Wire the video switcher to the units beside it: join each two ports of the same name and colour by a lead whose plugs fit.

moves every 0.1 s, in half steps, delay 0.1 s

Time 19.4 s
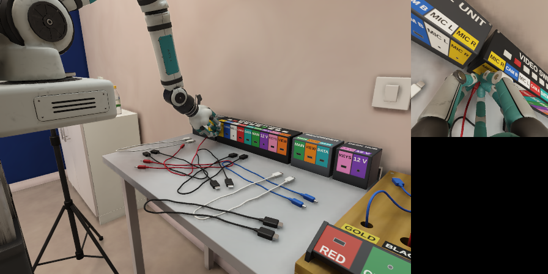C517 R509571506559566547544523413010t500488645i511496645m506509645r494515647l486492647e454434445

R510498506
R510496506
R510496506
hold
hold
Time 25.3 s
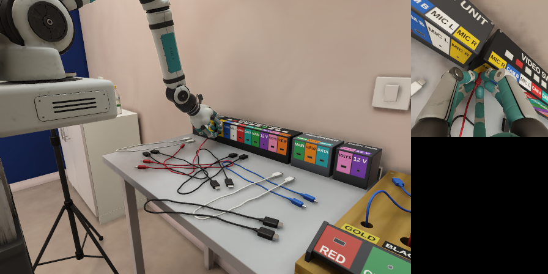C517 R508571505555569547546522414026t500479647i519494646m512517646r488517646l480494647e454433444

R476462478r498502500l498499500
R480446479t500499500i501500500
R487448483r500499500
R491462488
R494480494
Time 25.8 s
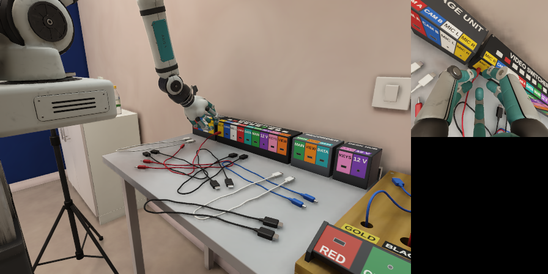C517 R503560501555568548546523414030t500477647i521493647m513518647r486518646l478493647e449423438

hold
hold
hold
R484496492500492500500t500498500i502499500m501501500r499501501l499500500
R465496488500484500500t500495500i505498500m503504500r497504501l495499500
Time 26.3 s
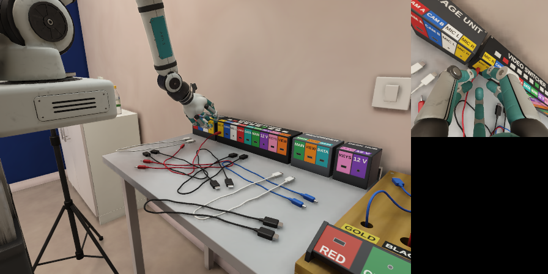C517 R502559501554569548547522415030t500477647i522493647m513518647r486518646l478493647e449422437

R447498484500478500500t500495500r497504500
R436500482500472500500
R430500481502468501500m501502500r499502500
R427500482502466501500
R427502482500466500500
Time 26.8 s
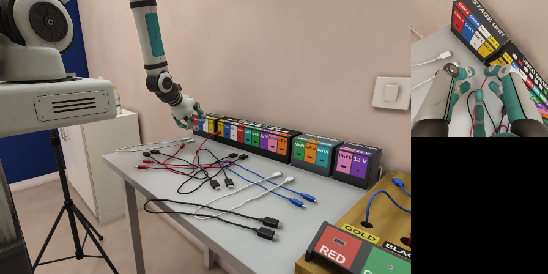C517 R485559497540568561567523430040t500472647i526491647m516522647r483522647l474492647e446418435

R427506482500468500500
R433512483501470503500
R442520484501470503500
R457522486500476500500
R471520490500484500500
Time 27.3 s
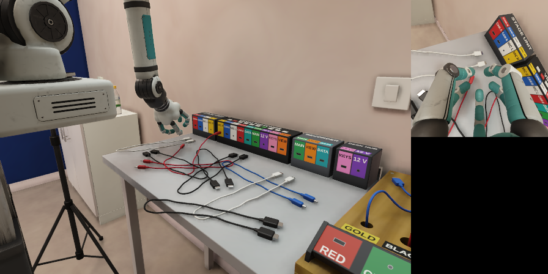C517 R468564494523569569584523450040t500472647i526491647m516523647r483522647l473492647e446420437

R484510495
hold
R499498497500498500500
hold
R502498497
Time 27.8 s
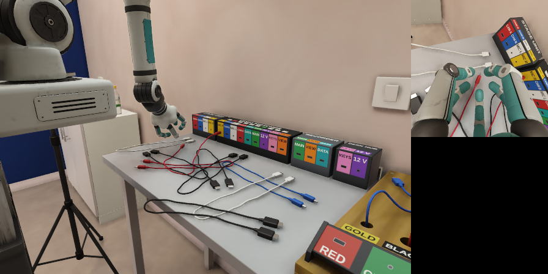C517 R466565494520569570586523453040t500472647i526491647m516523647r483522647l473492647e447421438

R503498499
R512502507
R524510514502496501500
R531524521503494499500
R533538522501494498500
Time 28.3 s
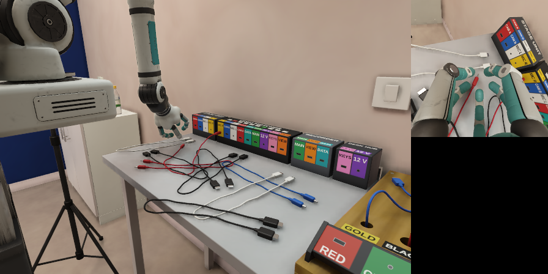C517 R470568497518568571587523455040t500472647i526491647m516523647r483522647l473492647e451425439

R523546516
R510548506500498500500
R501540498
R499528497
R499514497
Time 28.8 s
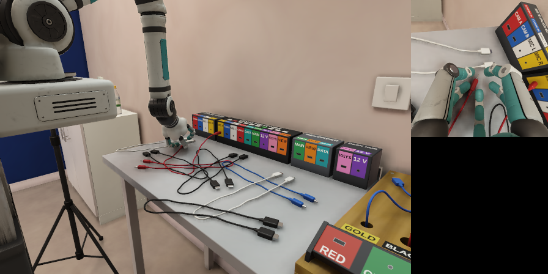C517 R473579499517568571587523457040t500472647i526491647m516523647r483522647l473492647e456435445

R499504497t500502500i498501500m499498500r501499500l502500500
R499502495t500506500i494502500m497496500r503496500l505501500
R498504492t500509500i491503500m495493500r505493500l508503500
R499504490t500511500i489504500m494491500r506491500l510504500
R500504493t500511500i489504500m493490500r507490500l511504500
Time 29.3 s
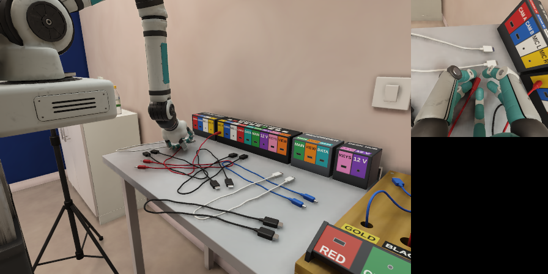C517 R473581498517568571587523457025t500481647i519494647m512517647r488517647l480493647e457437445

R499504495t500506499i494502499m497495499r500500499l500500499
R499502495t500505500i494502499m496495500
Rt500502499i496501498m498497498r502493497l505504497
Rt500505497i492502495m495494495r505489496l510506496
Rt500506496i490503494m494492494r507486495l513507495
